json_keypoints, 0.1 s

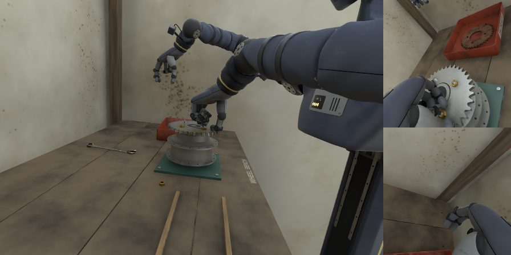R 594 -337 242, 0 0 -100, 80 -60 0, 61, tips 15 9 124, 24 84 125, 6 85 125, -10 40 66, -21 39 59. L 461 -3 115, 3 -4 -100, -59 81 -5, 8, tips 17 -31 106, 18 -64 108, 7 -44 74, -10 -40 66, -21 -39 59. Base. Camera 572 515 246, -12 -96 -23, -99 11 8
{"right": {"points": [593.4, -337.4, 361.5, 561.3, -312.9, 241.5, 625.8, -361.4, 241.5], "thumb": [15.0, 8.9, 124.3], "index": [23.7, 84.5, 125.3], "middle": [6.0, 84.6, 125.1], "ring": [-9.6, 39.9, 65.6], "little": [-21.2, 38.7, 59.3]}, "left": {"points": [457.3, 1.5, 235.3, 452.8, 7.9, 114.7, 469.2, -14.6, 116.1], "thumb": [17.0, -30.9, 106.4], "index": [17.6, -64.0, 107.9], "middle": [6.6, -43.7, 74.3], "ring": [-10.1, -39.9, 65.8], "little": [-21.2, -39.4, 59.3]}, "base": [0.0, 0.0, 0.000]}

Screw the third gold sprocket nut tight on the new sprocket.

{"right": {"points": [594.7, -336.7, 361.1, 562.6, -312.4, 241.1, 626.8, -360.7, 241.1], "thumb": [15.0, 8.5, 124.3], "index": [23.2, 84.8, 125.4], "middle": [6.1, 84.8, 125.1], "ring": [-9.6, 40.0, 65.5], "little": [-20.8, 38.7, 60.0]}, "left": {"points": [481.8, -0.7, 235.2, 477.2, 5.2, 114.6, 493.1, -16.7, 116.0], "thumb": [18.0, -31.2, 106.3], "index": [17.6, -63.0, 107.6], "middle": [6.5, -43.8, 73.6], "ring": [-10.2, -39.9, 65.9], "little": [-20.9, -39.4, 59.4]}, "base": [-0.3, 0.0, 0.000]}
